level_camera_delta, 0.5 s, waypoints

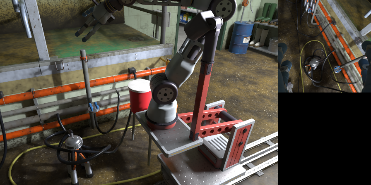R -244 191 933, -78 56 26, 3 -39 92, 126, tips 18 -74 147, 18 74 147, -18 74 147, -18 -74 147. Base. Camera 1462, 0 50 87, 100 0 0

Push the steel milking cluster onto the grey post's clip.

R481523505496503495500 B500500500
